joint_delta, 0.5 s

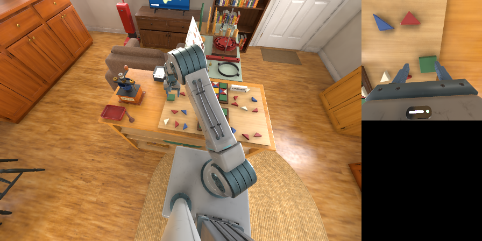R joints -39 53 -9 82 11 47 19, 560 329 69, -1 0 -100, -12 99 0, 67. Torso joints 535. Base. Camera -12 163 757, 47 9 -88, 19 -98 0

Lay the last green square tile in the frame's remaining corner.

R496541502431497523507500 B500500500
